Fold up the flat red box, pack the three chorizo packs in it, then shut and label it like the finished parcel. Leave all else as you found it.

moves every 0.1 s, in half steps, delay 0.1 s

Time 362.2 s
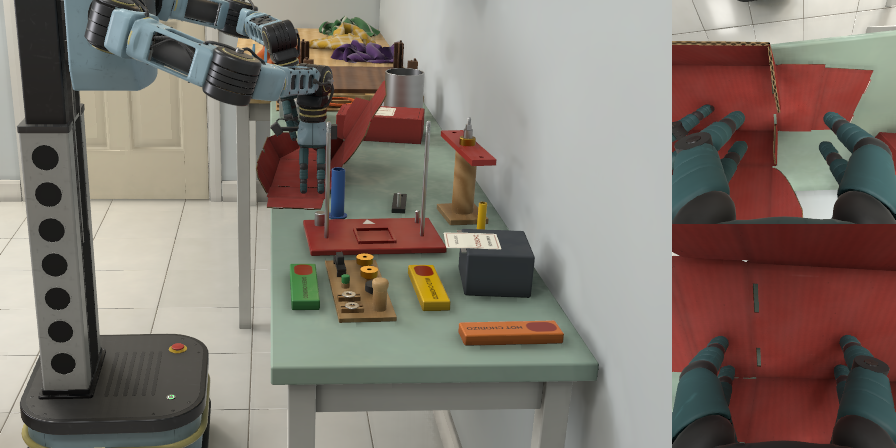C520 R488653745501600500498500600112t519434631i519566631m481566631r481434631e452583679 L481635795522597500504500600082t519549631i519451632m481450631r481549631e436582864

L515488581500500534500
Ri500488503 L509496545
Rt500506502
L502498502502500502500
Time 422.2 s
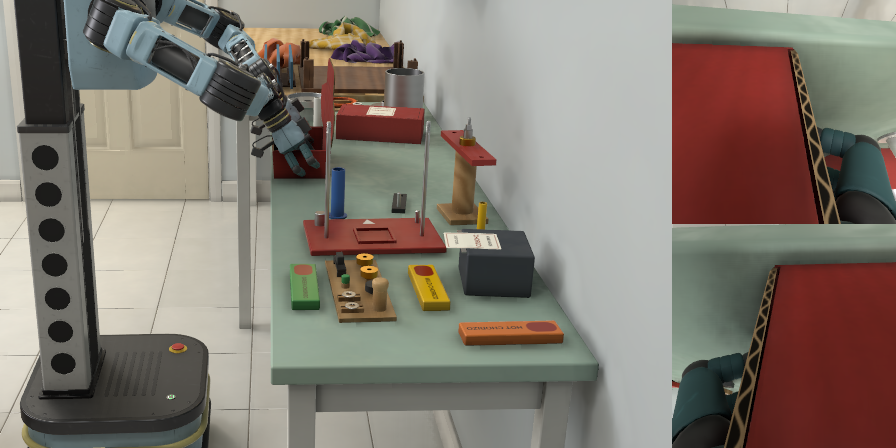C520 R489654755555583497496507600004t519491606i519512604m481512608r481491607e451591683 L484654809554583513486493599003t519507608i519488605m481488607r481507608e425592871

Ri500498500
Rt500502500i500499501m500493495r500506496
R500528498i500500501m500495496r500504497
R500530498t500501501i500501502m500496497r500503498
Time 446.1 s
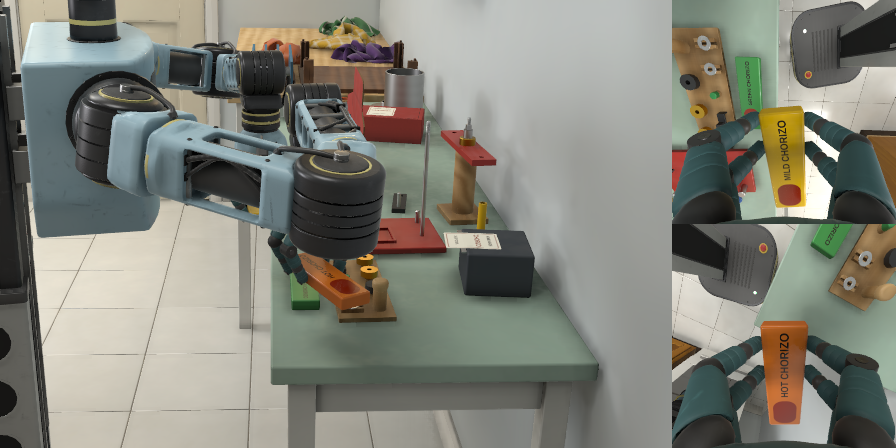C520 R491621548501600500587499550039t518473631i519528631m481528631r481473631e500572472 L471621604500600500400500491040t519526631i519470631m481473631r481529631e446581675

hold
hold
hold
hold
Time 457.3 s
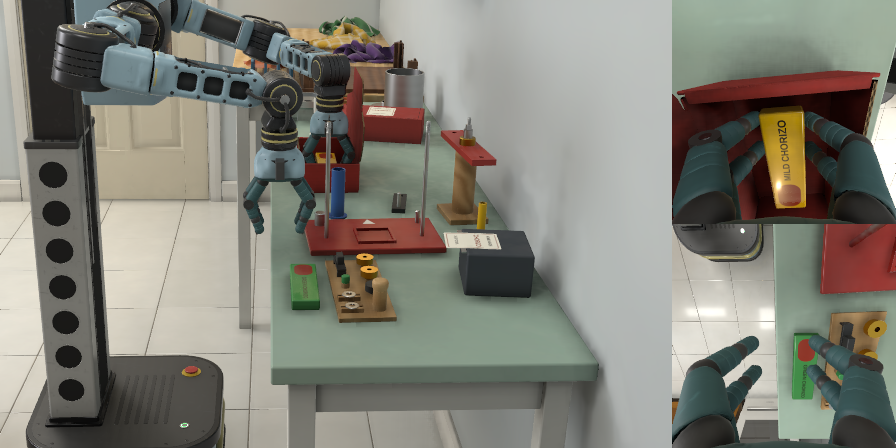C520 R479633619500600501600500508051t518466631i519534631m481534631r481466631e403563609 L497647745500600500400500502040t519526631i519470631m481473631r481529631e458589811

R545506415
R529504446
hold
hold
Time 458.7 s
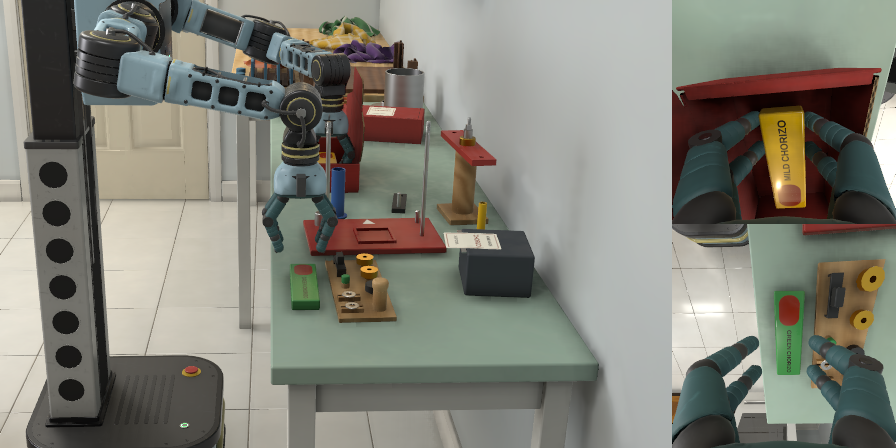C520 R487634605500600500600500507051t518466631i519534631m481534631r481466631e411565610 L497647746500600500400500502040t519526631i519470631m481473631r481529631e457589812

R510552495 L498494502t500501500i500501500m500501500r500501500
R510572493t500497500i500503500r500497500 L496468502t500502500i500498500m500498500r500502500
R506574496 L494440502t500504500i500496500m500496500r500504500
R500564500 L494424502t500507500i500494500m500493500r500505500
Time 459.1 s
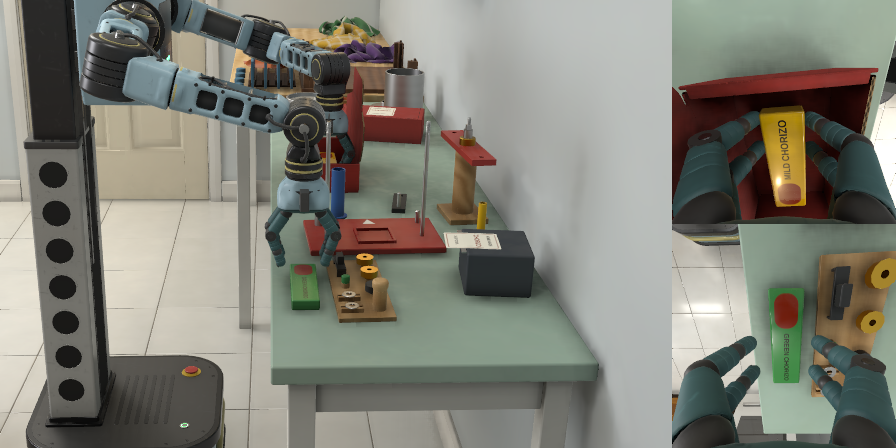C520 R489644604499600500600501507057t518464631i519537631m481536631r481464631e416567610 L497644746500600500400500502044t519528631i519468631m481472631r481532631e458588812

R496548502 L494426502
R496528502 L496450502i500499500m500496500r500501500
Lt500501500i500501500
Li500502500
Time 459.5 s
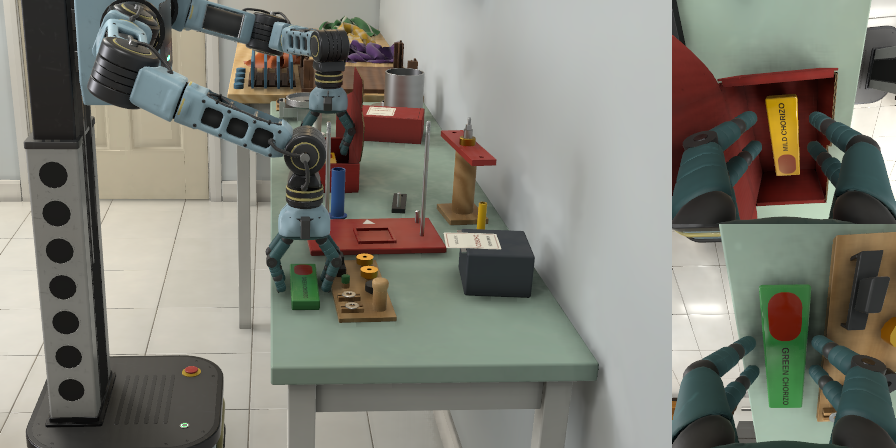C520 R488652604500600500600500507057t518463631i519537631m481537631r481463631e417568611 L497633746500600500400500502054t519534631i519464631m481466631r481535631e459584813

hold
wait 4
R498496502
hold
hold
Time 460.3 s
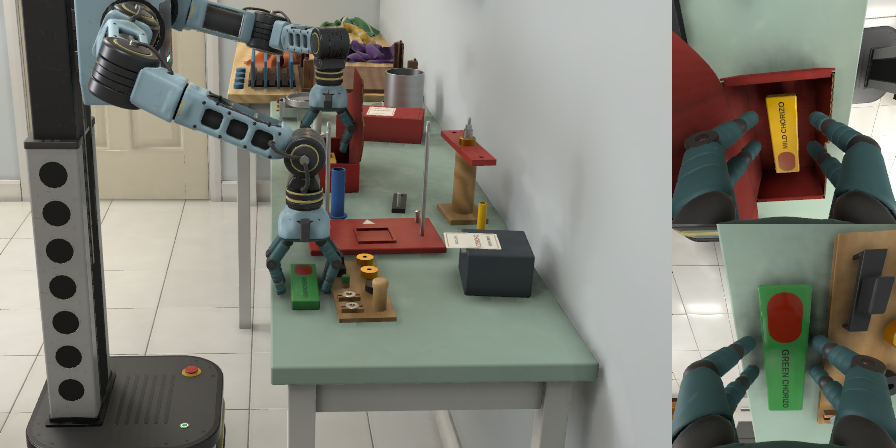C520 R489652604500600500600500507057t518463631i519537631m481537631r481463631e417568611 L497633746500600500400500502052t519534631i519465631m481466631r481535631e459584812

hold
Rt500505500i500495500m500495500r500505500 L466490532500498500500
L434480566e473496581
Rt500505500i500495500m500495500r500505500 L419472607498506500500
Rt500505500i500495500m500495500r500505500 L426470634500516500500
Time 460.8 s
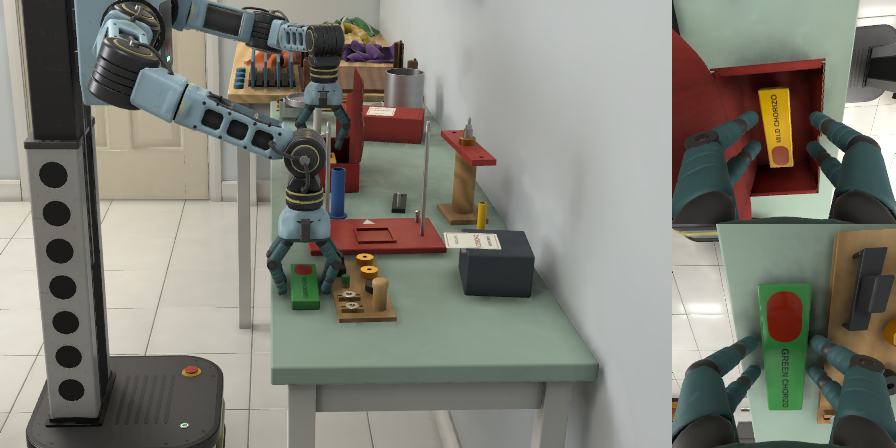C520 R489652604500600500600500507051t518466631i519534631m481534631r481466631e417568611 L492631750500600500400500501052t519534631i519466631m481466631r481534631e457584818

Rt500505500i500495500m500495500r500505500 L449474653500528502500
Rt500505500i500495500m500495500r500505500 L472476661502538502500
Rt500502500i500495500m500495500r500505500 L486478667502544502500
R496494500i500497500m500497500r500503500 L488478670502546502500
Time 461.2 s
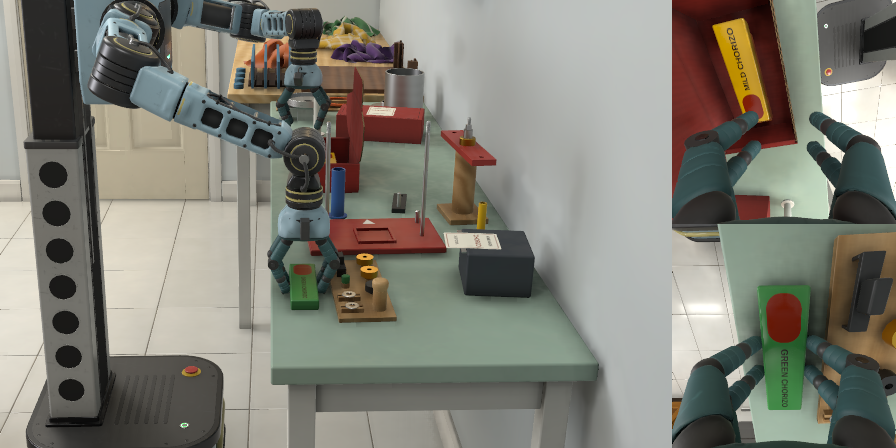C520 R488652604500600500600500507042t518471631i519530631m481530631r481471631e417568611 L482626775501600499401501515052t519534631i519466631m481466631r481534631e444581841

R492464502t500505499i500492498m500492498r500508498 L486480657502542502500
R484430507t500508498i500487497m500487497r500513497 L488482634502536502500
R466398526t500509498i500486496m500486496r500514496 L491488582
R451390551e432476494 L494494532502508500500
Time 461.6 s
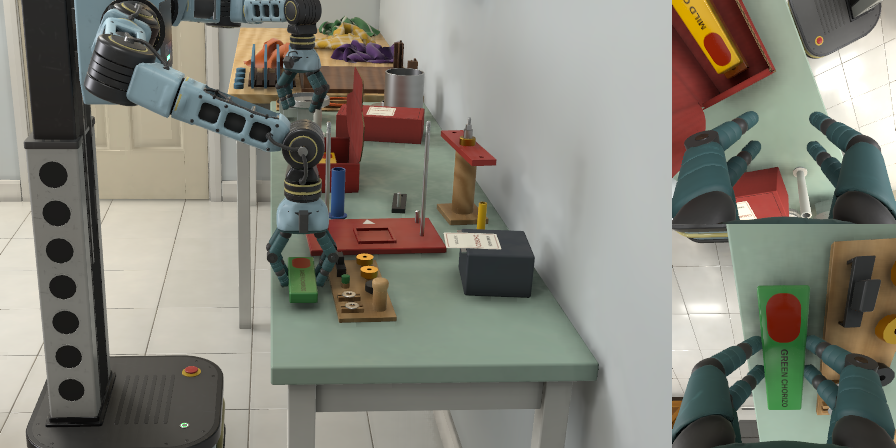C520 R487645605500600500600500507040t518472631i519528631m481528631r481472631e412565610 L480623804500600499409501542052t519534631i519466631m481466631r481534631e423575857

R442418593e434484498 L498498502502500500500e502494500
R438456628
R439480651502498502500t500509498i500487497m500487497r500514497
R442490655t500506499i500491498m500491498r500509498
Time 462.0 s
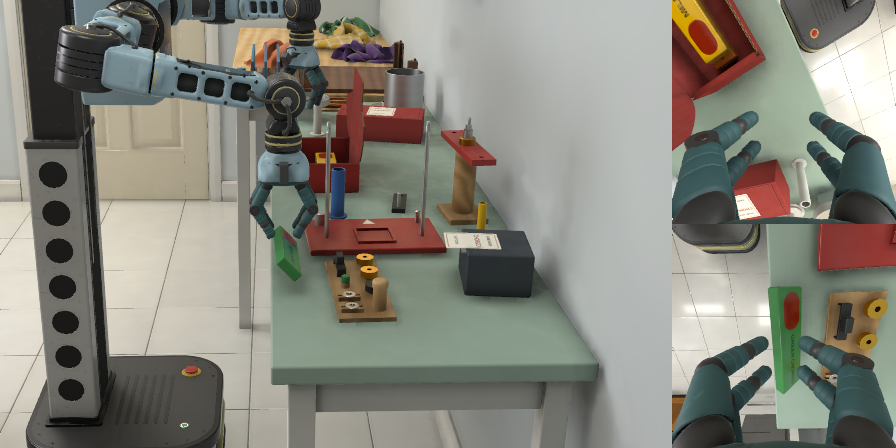C520 R479632618501600499600499507025t518478629i519520629m481519629r481481629e403563609 L480622806500600500410500543052t519534631i519466631m481466631r481534631e424575857

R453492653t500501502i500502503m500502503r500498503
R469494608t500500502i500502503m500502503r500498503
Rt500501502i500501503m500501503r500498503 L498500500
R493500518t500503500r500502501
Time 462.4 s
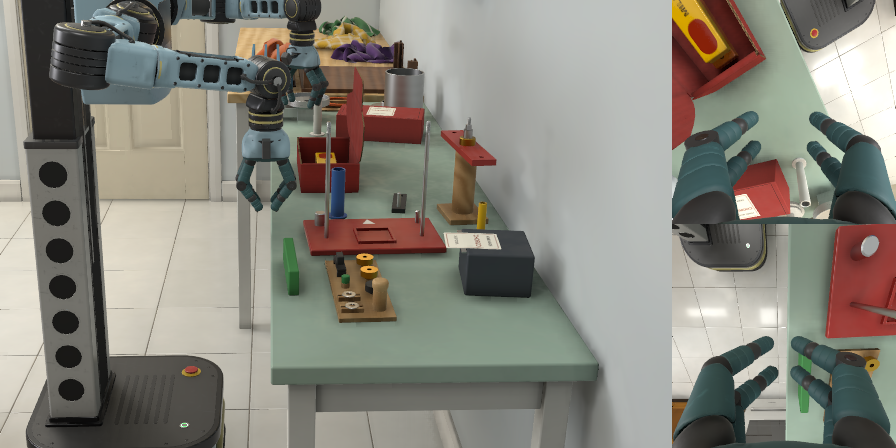C520 R470630644500600499600500508019t518482631i519517630m481517630r481484630e403562609 L480622806500600500410500543052t519534631i519466631m481466631r481534631e424574857

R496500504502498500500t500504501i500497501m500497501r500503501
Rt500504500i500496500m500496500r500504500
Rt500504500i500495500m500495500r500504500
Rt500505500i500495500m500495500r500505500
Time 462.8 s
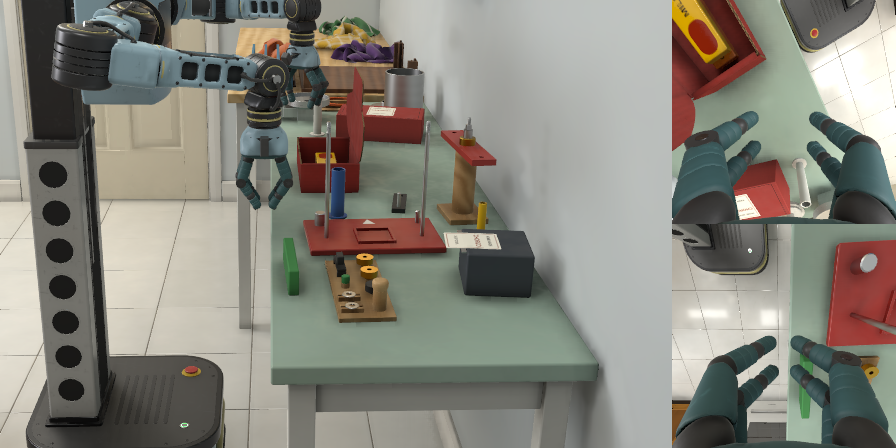C520 R469630645500600500600500509012t518485631i519514631m481514631r481487631e403562609 L480622806500600500410500543052t519534631i519466631m481466631r481534631e424574857

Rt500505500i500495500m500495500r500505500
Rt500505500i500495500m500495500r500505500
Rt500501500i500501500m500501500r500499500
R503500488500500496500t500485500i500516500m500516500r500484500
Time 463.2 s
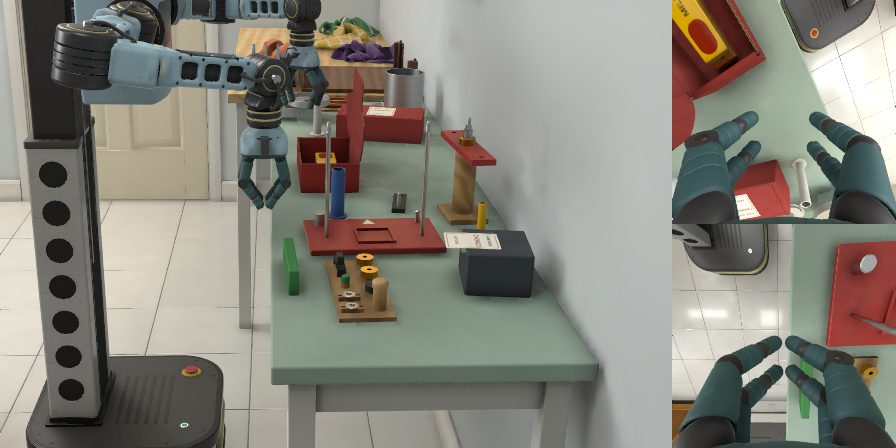C520 R470630645500600500600500509000t518492631i519508631m481508631r481492631e403562609 L480623806500600500410500543052t519534631i519466631m481466631r481534631e424574857

R512500473500498492500t500474500i500528500m500528500r500471500
R519502459501498490500t500468500i500532500m500532500r500468500
R521502451501498488500
R521504449501498488500
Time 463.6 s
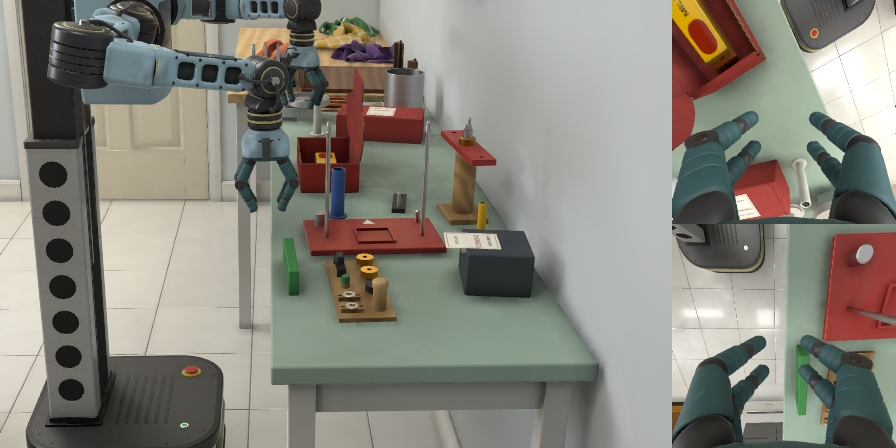C520 R472631640504600500599496510054t518464632i519534632m481534632r481466632e401562609 L480623806500600500410500543052t519534631i519466631m481466631r481534631e424574857

R523504451501498486500
R523504453501498486500
R523504455501498486500
R521506455501498486500
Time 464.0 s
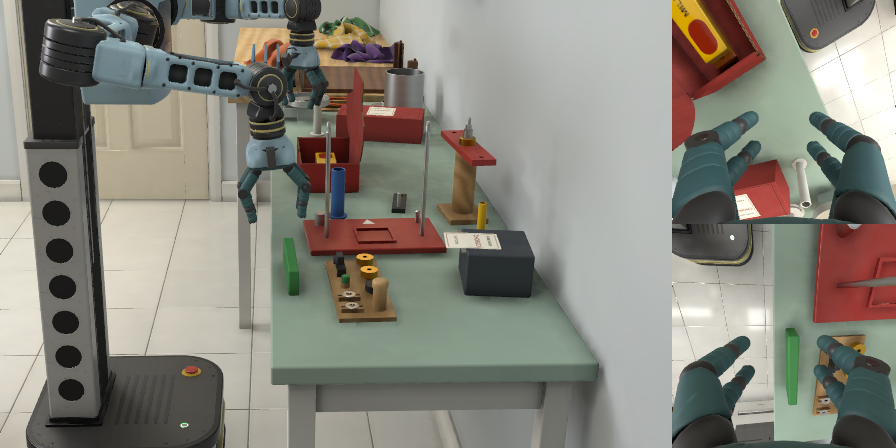C520 R477632632512599501599488511069t518457631i519543631m481543631r481458631e398561610 L480623806500600500410500543052t519534631i519466631m481466631r481534631e424574857

R521508457501498486500
R521508457501500486500
R521510459501500486500
R518510461501500486500
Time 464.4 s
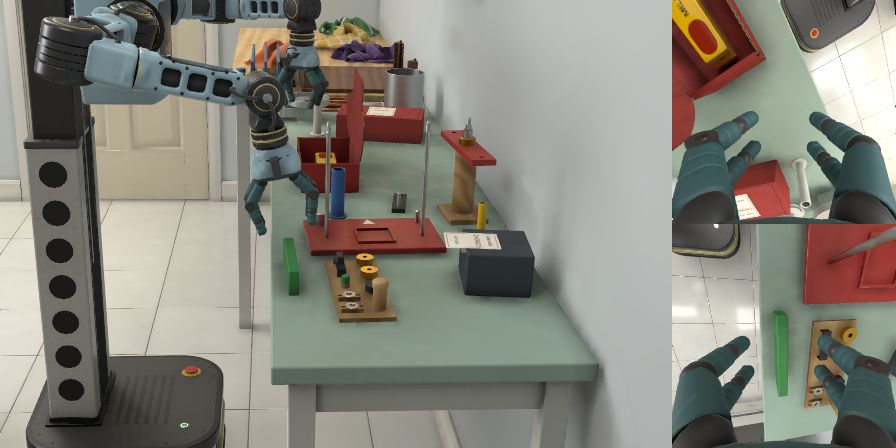C520 R481633624520598503597480512070t518457631i519543631m481543631r481458631e397561610 L480622806500600500410500543052t519534631i519466631m481466631r481534631e424574857

R518510463501500486500
R514506471
R507502484500500494500
R500500496
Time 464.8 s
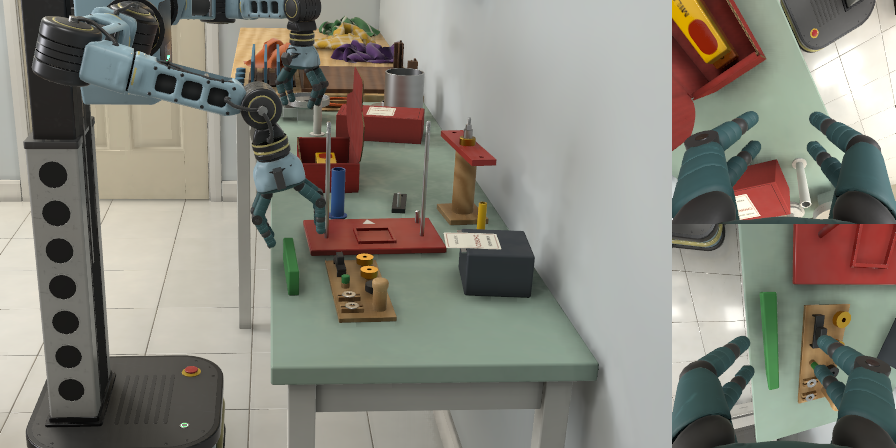C520 R484635618526596503596474511070t518457631i519543631m481543631r481458631e396561610 L480622806500600500410500543052t519534631i519466631m481466631r481534631e424574857

hold
hold
R496530502501502478500e478502503
R494558502503502458500e457500507
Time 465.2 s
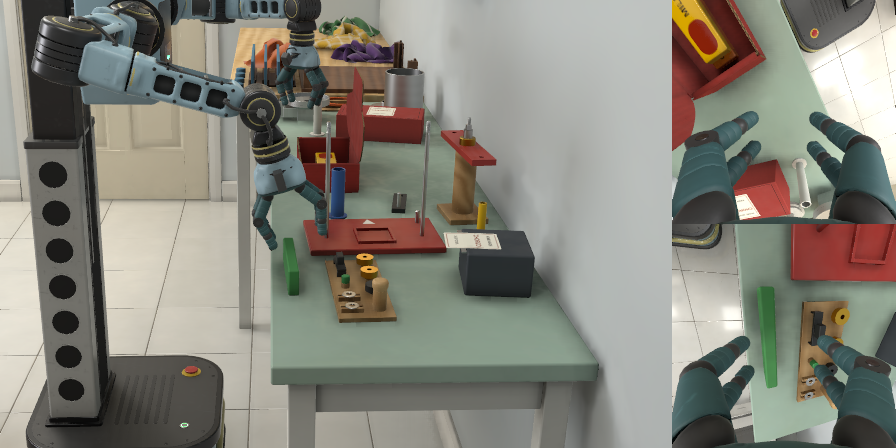C520 R485635617527596504595473511070t518457631i519543631m481543631r481458631e396561610 L480623806500600500410500543052t519534631i519466631m481466631r481534631e424574857

R494568502505502450500
R496558502505500456500
R512530503504500472500
R524508503
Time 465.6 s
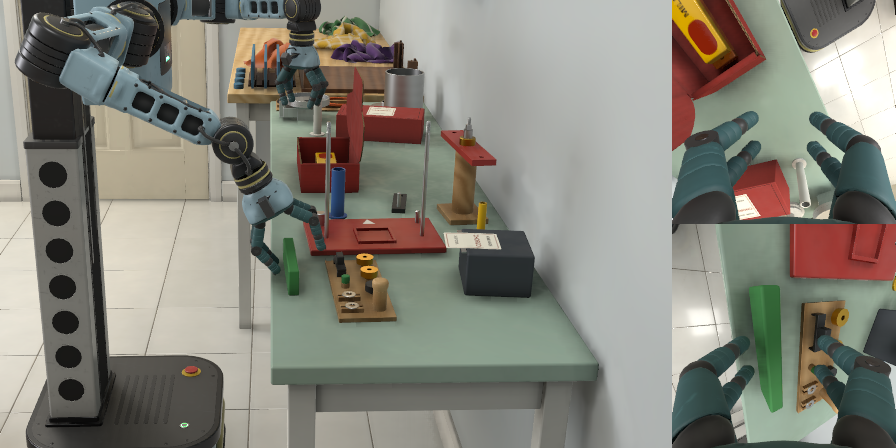C520 R485646617552585506585448509070t518457631i519543631m481543631r481457631e391561611 L480622806500600500410500543052t519534631i519466631m481466631r481534631e424575857

R534496506500500492500
R536494506500500492500
R542494507501500488500
R540496504501500490500
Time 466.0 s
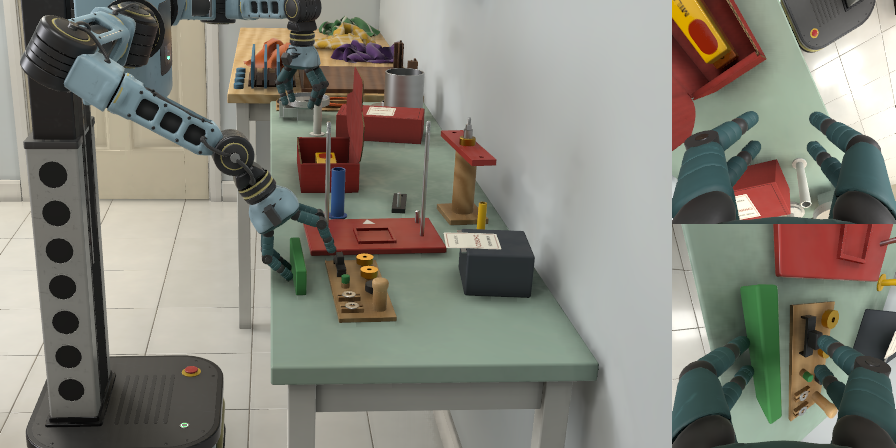C520 R490646618556583506582444509070t518457631i519543631m481543631r481457631e394562610 L480623806500600500410500543052t519534631i519466631m481466631r481534631e424575857

R500504500497500520500
R452510495495500552500
R434510494494500560500
R446508497495500546500
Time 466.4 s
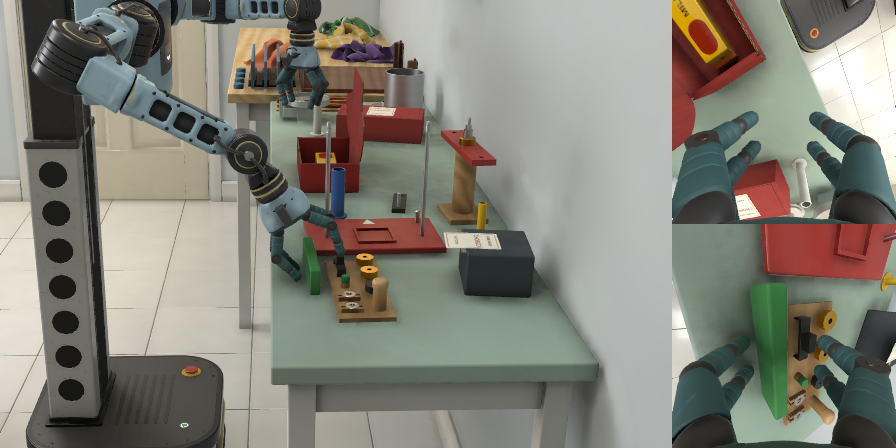C520 R490648618544590505589456510070t518457631i519543631m481543631r481457631e398562610 L480623806500600500410500543052t519534631i519466631m481466631r481534631e424575857

R460504500
R466502498500500508500
R462504498500500498500
R462502498e468496504
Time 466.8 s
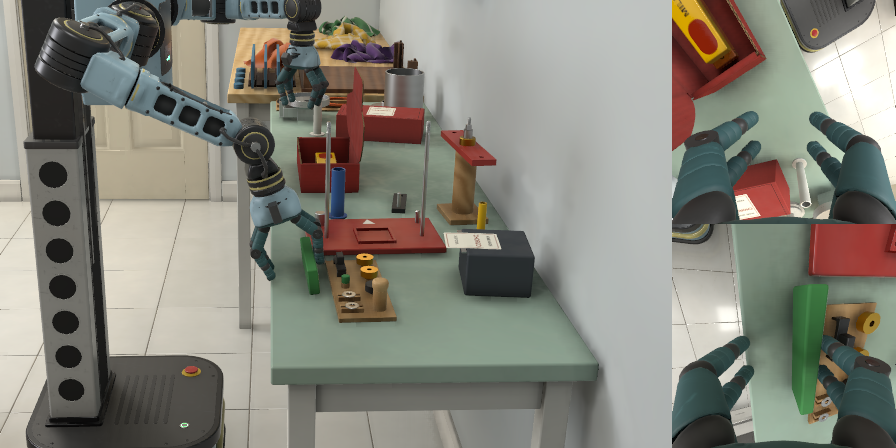C520 R483649617530595503595469510070t518457631i519543631m481543631r481457631e398562610 L480623806500600500410500543052t519534631i519466631m481466631r481534631e424575857

R484480499499500510500
R510454501498500530500
R528438504495500548500
R532438506495500554500
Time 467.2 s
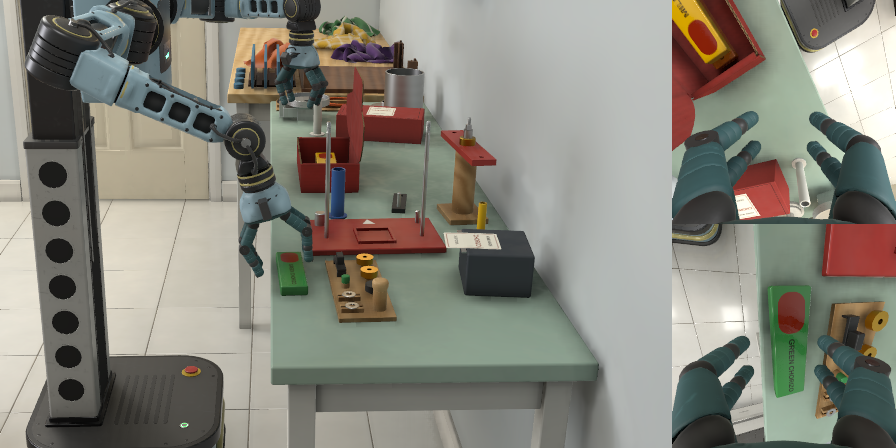C520 R480645617522598502597478511070t518457631i519543631m481543631r481457631e400562609 L480622806500600500410500543052t519534631i519466631m481466631r481534631e424574857

R522454505496500540500
hold
hold
hold
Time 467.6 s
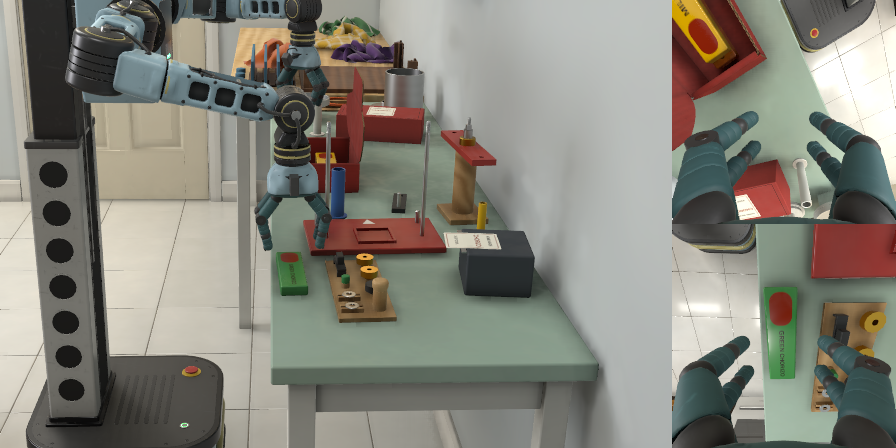C520 R483638617500600500599500511070t518457631i519543631m481543631r481457631e409564609 L480623806500600500410500543052t519534631i519466631m481466631r481534631e424574857

hold
hold
hold
hold
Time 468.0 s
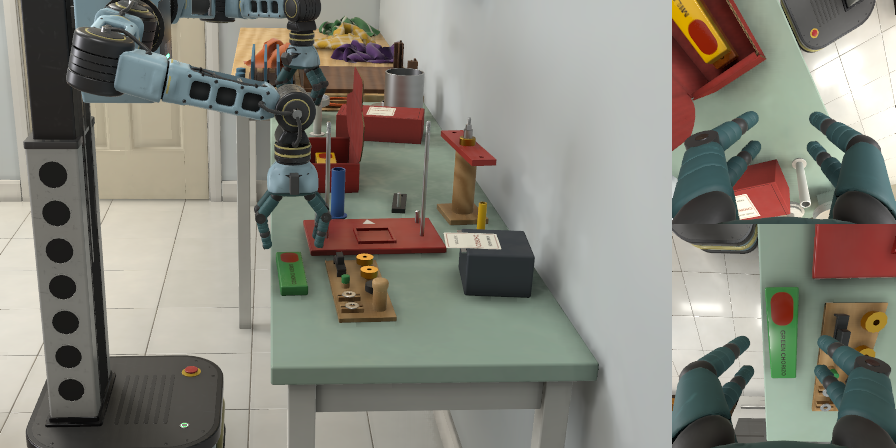C520 R483638617500600500599500511070t518457631i519543631m481543631r481457631e409564609 L480623806500600500410500543052t519534631i519466631m481466631r481534631e424574857

R498500502
hold
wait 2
R498536500t500505500i500495500m500495500r500505500
R498570498
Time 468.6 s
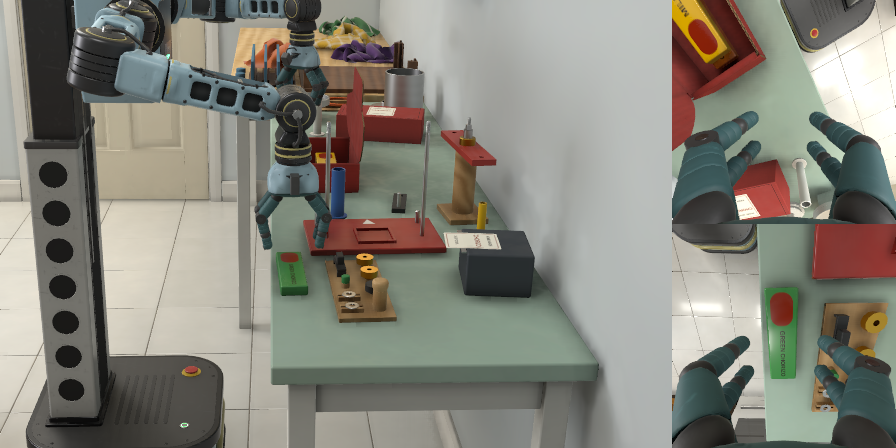C520 R484639617500600500599500511069t518457631i519542631m481542631r481458631e410564609 L480622806500600500410500543052t519534631i519466631m481466631r481534631e424574857

R496586498
R496576500t500505500i500495500m500495500r500505500
R496546502t500505500i500495500m500495500r500505500
R498514502t500505500i500495500m500495500r500505500
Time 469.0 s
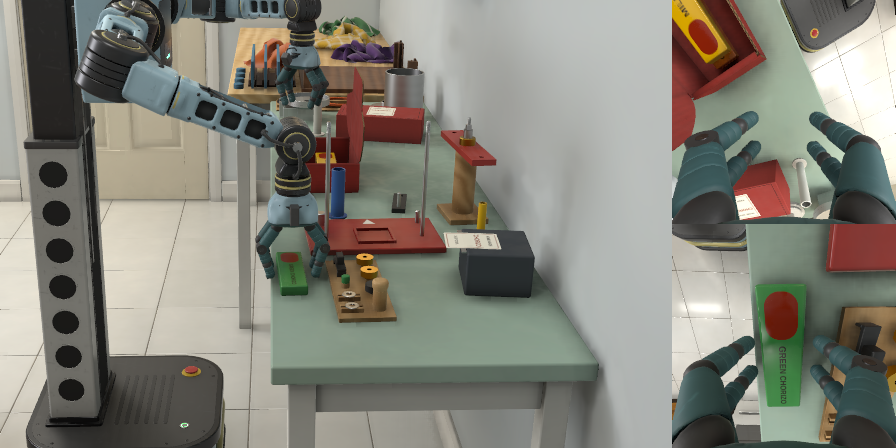C520 R483652617500600500599500511058t518463631i519537631m481537631r481463631e413566610 L480623806500600500410500543052t519534631i519466631m481466631r481534631e424574857

Rt500505500i500495500m500495500r500505500
Rt500505500m500495500r500505500
Rt500501500i500495500m500495500r500500499
Ri500495500m500495500
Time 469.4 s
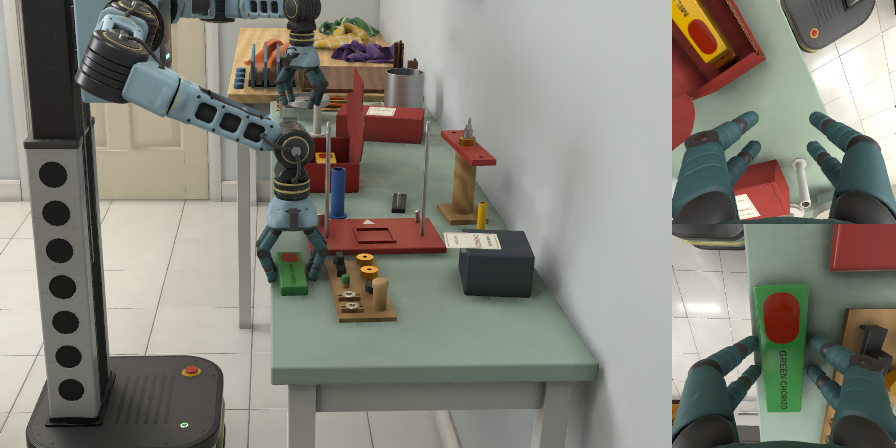C520 R483653617501600500599499511050t518467631i519534631m481533631r481466631e413566610 L480623806500600500410500543052t519534631i519466631m481466631r481534631e424574857

Ri500495500m500495500r500499500
Ri500495500m500495500
Ri500495500m500495500
R496494500t500501500i500495500m500495500
R496468500i500495500m500495500
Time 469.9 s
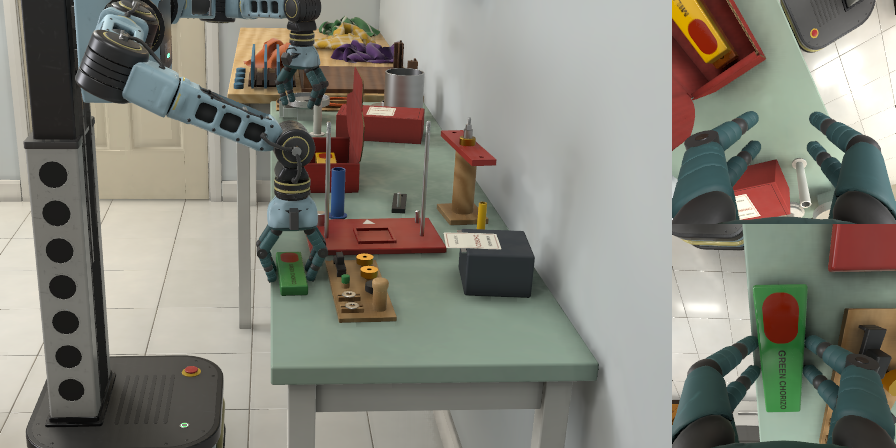C520 R483653617501600500599499511047t518466631i519529631m481529631r481464631e413566610 L480623806500600500410500543052t519534631i519466631m481466631r481534631e424574857

R498436500i500495500m500499500
R498410500i500495500
R498404502i500494500
R498430502i500494500m500501500
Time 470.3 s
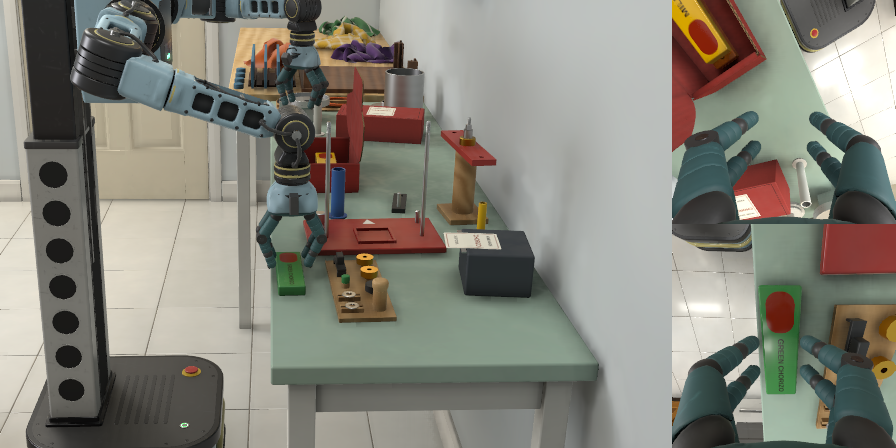C520 R483644617501600500599499511041t518467632i519524631m481526631r481464631e410565610 L480622806500600500410500543052t519534631i519466631m481466631r481534631e424574857

Ri500494500
Ri500494500
Ri500494500
R498498500i500494500
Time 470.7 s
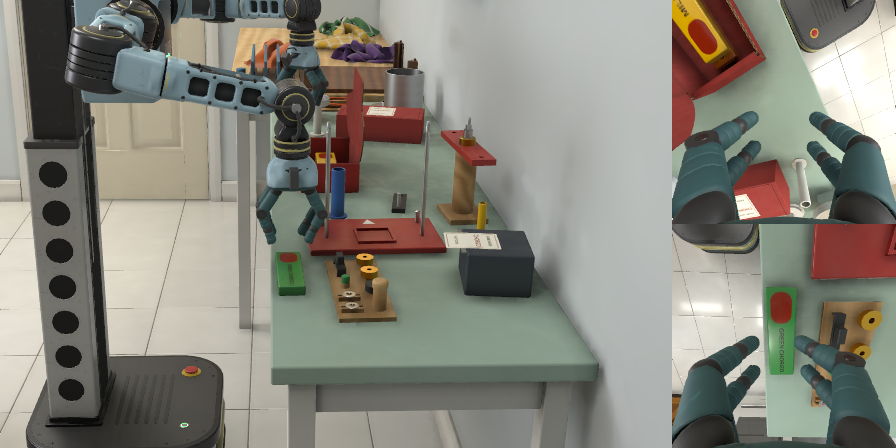C520 R483636617500600500599500511033t518467632i519516631m481527631r481465631e409564609 L480623806500600500410500543052t519534631i519466631m481466631r481534631e424574857

Ri500494500
Ri500494500
Ri500494500
R498498500i500494500
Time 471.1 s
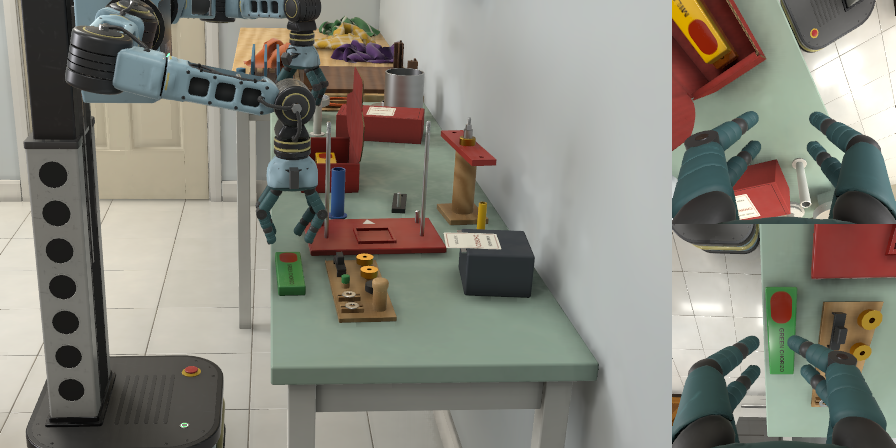C520 R483635617500600500599500511027t518467632i519510631m481527631r481465631e408564609 L480622806500600500410500543052t519534631i519466631m481466631r481534631e424574857

Rt500502499i500498499m500497499r500502500
Rt500506499i500494497m500492498r500508499
Rt500505500i500498500m500495500r500505500
R498498502t500505500m500496500r500505500
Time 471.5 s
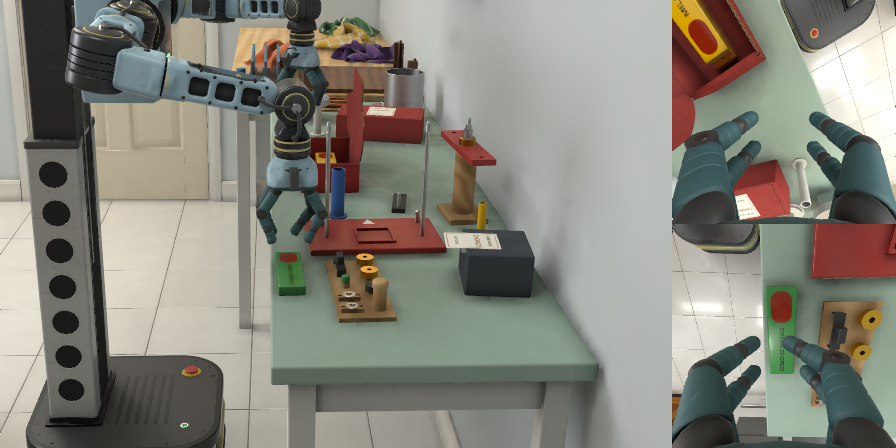C520 R483635617500600500599500511020t518469631i519506630m481525631r481466631e408564609 L480622806500600500410500543052t519534631i519466631m481466631r481534631e424574857

Rt500504500m500497501r500505500
Rt500505500m500496500r500505500
Rt500505500m500496500r500505500
Rt500505500m500495500r500505500
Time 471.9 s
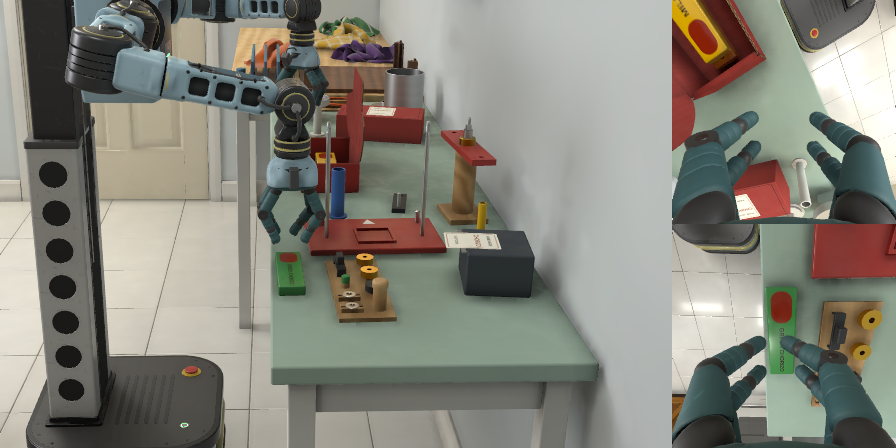C520 R483635617500600500599500511013t518475631i519504631m481520631r481473631e408564609 L480622806500600500410500543052t519534631i519466631m481466631r481534631e424574857

Rt500505500m500496500r500505500
Rt500505500m500496500r500505500
Rt500505500m500496500r500505500
Rt500505500m500496500r500505500
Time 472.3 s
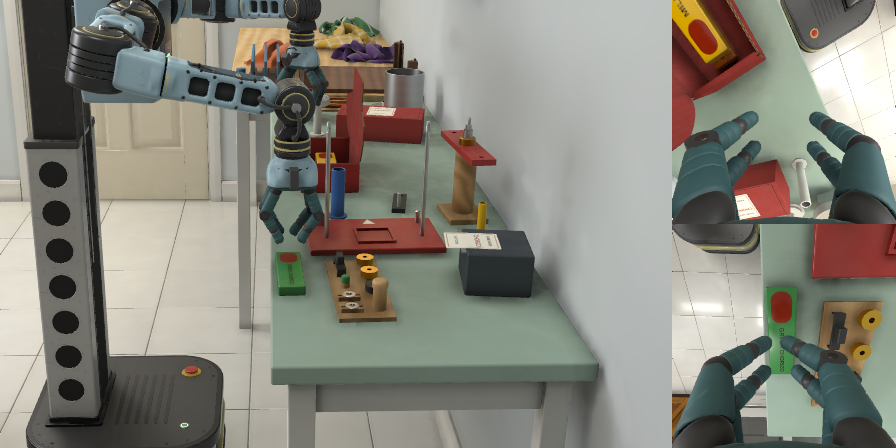C520 R483635617500600500599500511006t518482631i519504631m481514631r481479631e408564609 L480622806500600500410500543052t519534631i519466631m481466631r481534631e424574857

Rt500505500m500496500r500505500
Rt500505500m500496500r500505500
Rt500505500m500496500r500505500
Rt500505500m500496500r500505500
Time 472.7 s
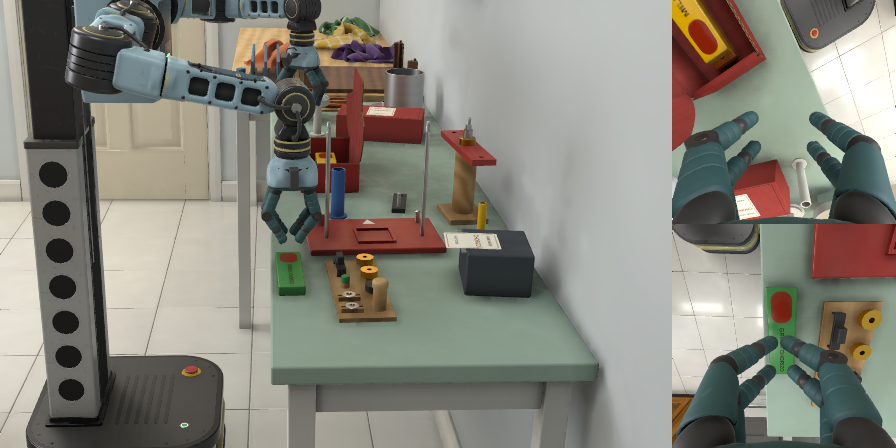C520 R483635617500600500599500511000t518488631i519504631m481510631r481484631e408564609 L480622806500600500410500543052t519534631i519466631m481466631r481534631e424574857

Rt500498500i500507500m500503500r500501500
R498502500t500484500i500522500m500518500r500487500
R498504500t500473500i500532500m500530500r500475500
R498508500t500476500
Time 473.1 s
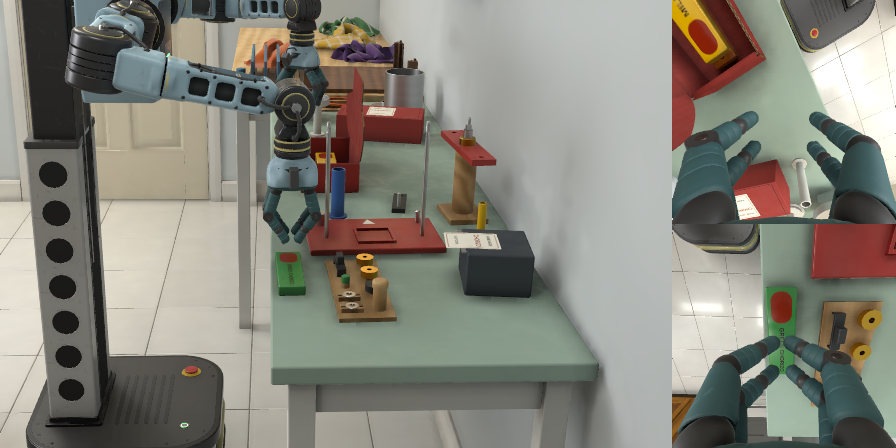C520 R483635617500600500599500511009t518486631i519511632m481512631r481485631e408564609 L480622806500600500410500543052t519534631i519466631m481466631r481534631e424574857

R498510502i500517499
R496510502
R496510502
R498510502
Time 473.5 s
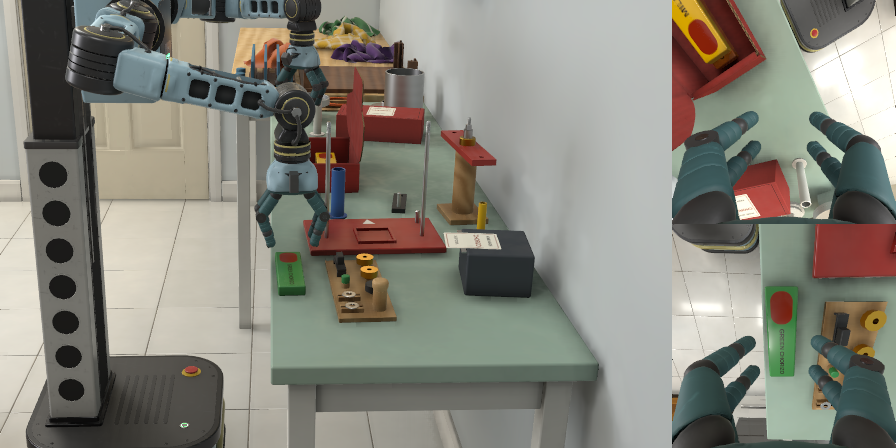C520 R483637617500600500599500511058t518462631i519537631m481537631r481463631e409564609 L480623806500600500410500543052t519534631i519466631m481466631r481534631e424574857

R498510500
R498508500
R498508500
R498510502
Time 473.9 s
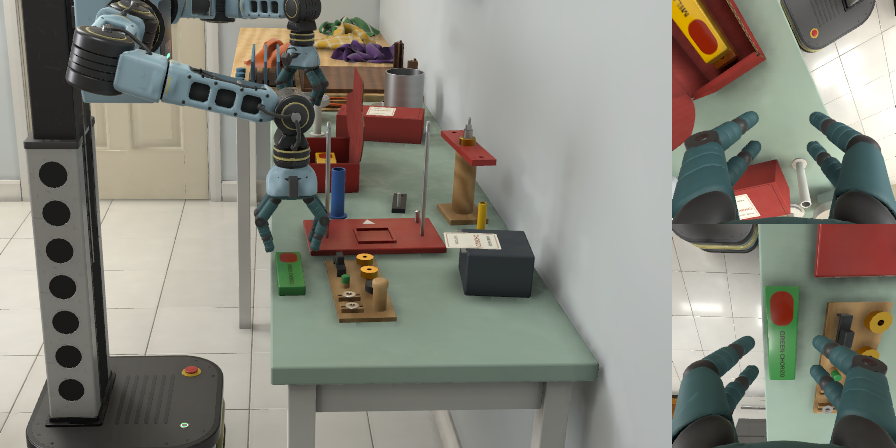C520 R483639617500600500599500511059t518462631i519538631m481538631r481463631e409564609 L480623806500600500410500543052t519534631i519466631m481466631r481534631e424574857

R498510502
R498510502
R498510502
R498510500
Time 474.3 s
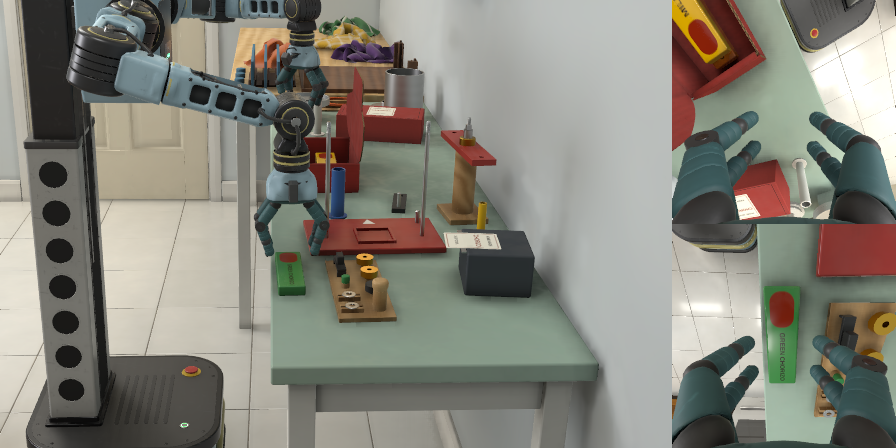C520 R483641617500600500599500511059t518462631i519538631m481538631r481463631e410564609 L480623806500600500410500543052t519534631i519466631m481466631r481534631e424574857

R498508500
R498508500
R498510502
R498522502
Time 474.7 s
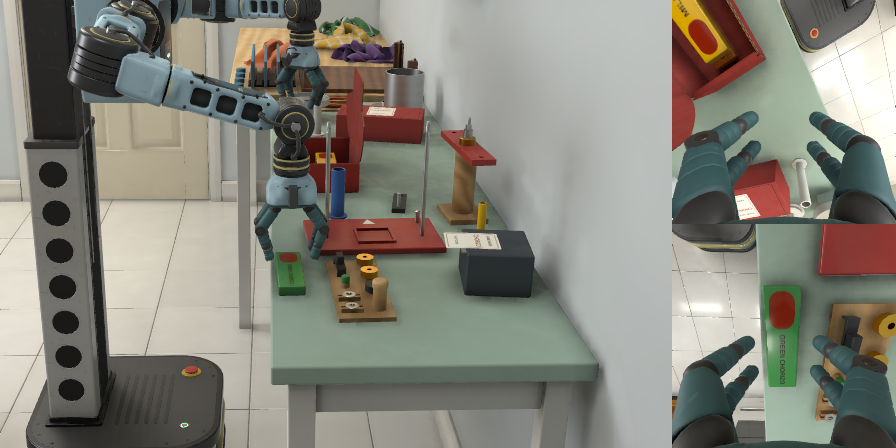C520 R483643617500600500599500511059t518462631i519538631m481538631r481463631e410564609 L480622806500600500410500543052t519534631i519466631m481466631r481534631e424574857

R496536502
R498542500
R498540500
R498526500500498500500
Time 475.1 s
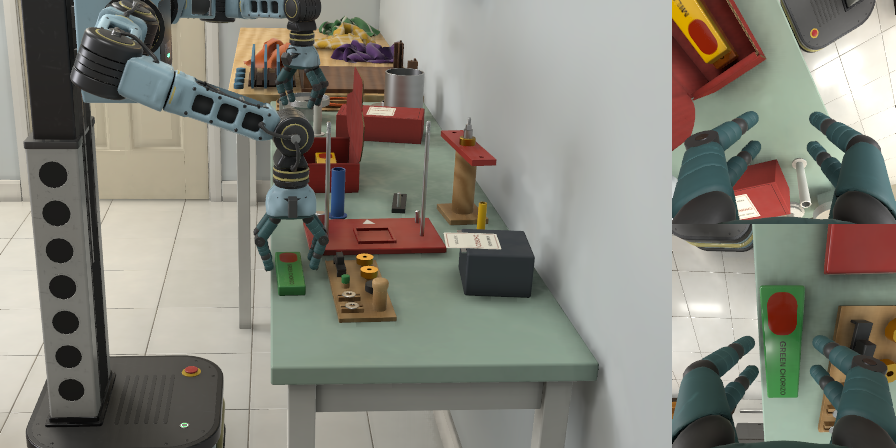C520 R483650617500600500599500511059t518462631i519538631m481538631r481463631e412566610 L480622806500600500410500543052t519534631i519466631m481466631r481534631e424574857

hold
hold
hold
Rt500505500i500495500m500495500r500505500
hold
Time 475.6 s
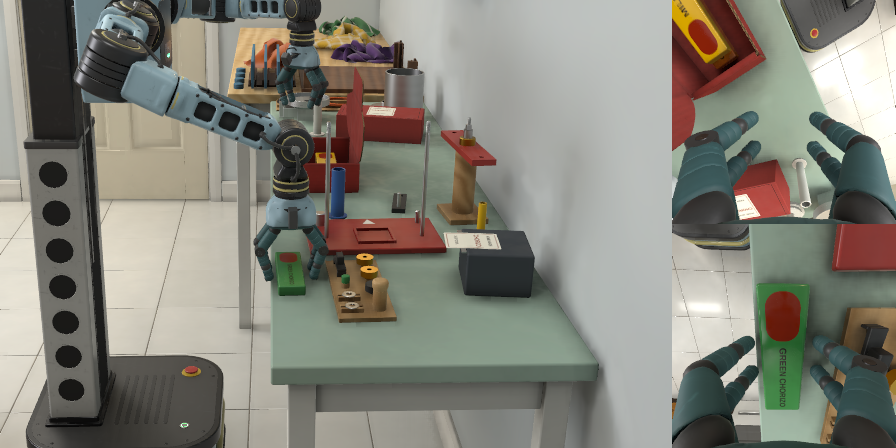C520 R483652617500600500599500512059t518462631i519538631m481538631r481463631e413566610 L480622806500600500410500543052t519534631i519466631m481466631r481534631e424574857

Rt500505500i500495500m500495500r500505500
Rt500505500i500495500m500495500r500505500
Rt500505500i500495500m500495500r500505500
Rt500505500i500495500m500495500r500505500
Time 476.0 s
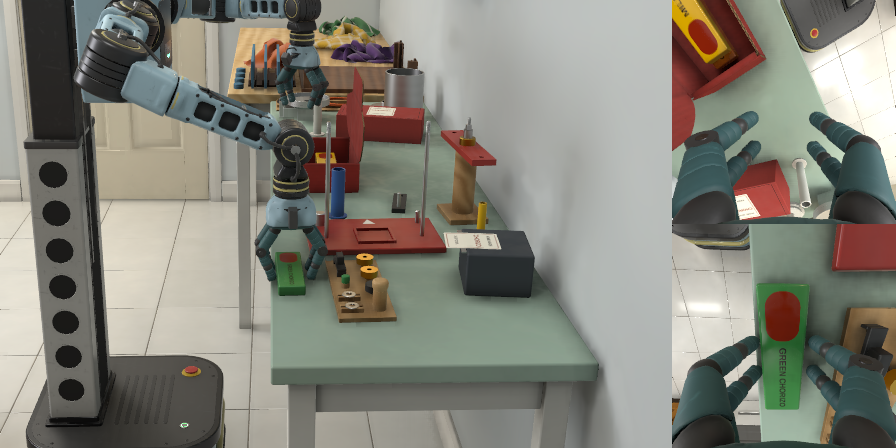C520 R483652617500600500599500512049t518468631i519533631m481533631r481468631e413566610 L480623806500600500410500543052t519534631i519466631m481466631r481534631e424574857

Rt500505500i500495500m500495500r500505500
Rt500501500i500499500m500495500r500501500
Rt500502499i500496499m500497499r500504499
Rt500506498i500491498m500492498r500509498
Rt500510498i500486497m500487497r500514497
Rt500509498i500486497r500514497
Rm500487497
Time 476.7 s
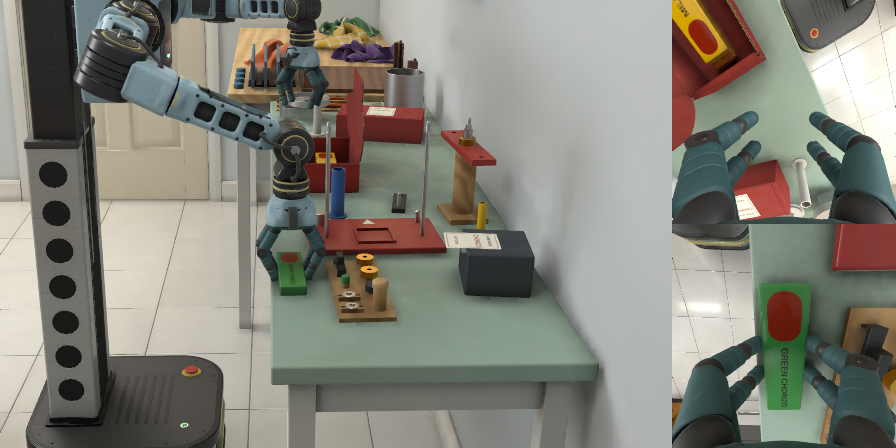C520 R483652617500600500599500512040t518473631i519529631m481528631r481472631e413566610 L480622806500600500410500543052t519534631i519466631m481466631r481534631e424574857

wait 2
R494472504
R487446511e476494499
R478424539e462490496
R468424570500502500500e462492498
